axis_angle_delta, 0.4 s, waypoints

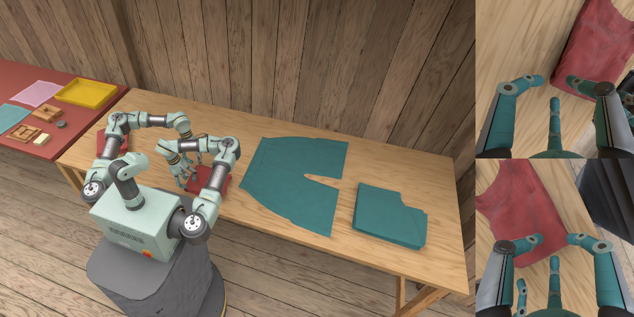R 355 10 78, 8 -25 -97, -46 85 -26, 43, tips 0 -29 147, 26 15 147, -26 15 147. L 496 31 78, -8 -26 -96, -47 -85 26, 42, tips 0 29 147, 25 -14 147, -25 -14 147. Base. Camera -394 -577 1226, 62 26 -74, 36 -93 -3

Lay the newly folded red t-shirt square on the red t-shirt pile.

right position: -0.3 1.2 -5.4; rotation: -0.90 -0.19 0.39 4.5; gripper: 4.3; index: 0.0 0.0 0.0; middle: 0.0 0.0 0.0
left position: -1.3 0.0 -5.5; rotation: -0.75 0.53 -0.39 4.3; gripper: 4.2; thumb: 0.0 0.0 0.0; index: 0.0 0.0 0.0; middle: 0.0 0.0 0.0
base: 0.0 0.0 0.0
